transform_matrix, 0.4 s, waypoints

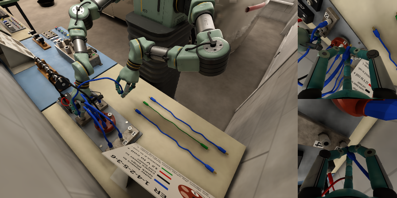R 678 35 909, 49 14 -86, 86 8 51, 9, tips 0 -8 143, 13 4 145, -10 13 145. L 484 155 993, 45 -10 -89, -87 18 -46, 11, tips 0 16 145, 12 -7 145, -9 -6 146. Base. Camera 733 536 1535, -46 -39 -80, -66 75 2
right matrix: -0.143 0.858 0.494 0.678 0.987 0.083 0.141 0.035 0.080 0.508 -0.858 0.909; gripper: 0.009; thumb: 0.000 -0.008 0.143; index: 0.013 0.004 0.145; middle: -0.010 0.013 0.145
left matrix: -0.209 -0.868 0.450 0.484 -0.978 0.185 -0.098 0.155 0.002 -0.461 -0.888 0.993; gripper: 0.011; thumb: 0.000 0.016 0.145; index: 0.012 -0.007 0.145; middle: -0.009 -0.006 0.146
base: 0.000 0.000 0.000

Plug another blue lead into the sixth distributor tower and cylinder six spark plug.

right matrix: -0.143 0.860 0.489 0.678 0.987 0.087 0.135 0.036 0.074 0.502 -0.862 0.903; gripper: 0.015; thumb: 0.000 0.011 0.131; index: -0.016 -0.009 0.124; middle: 0.015 -0.008 0.124
left matrix: -0.210 -0.869 0.449 0.485 -0.978 0.185 -0.098 0.155 0.002 -0.459 -0.888 0.992; gripper: 0.000; thumb: 0.001 0.005 0.140; index: -0.013 0.005 0.128; middle: 0.014 -0.001 0.133
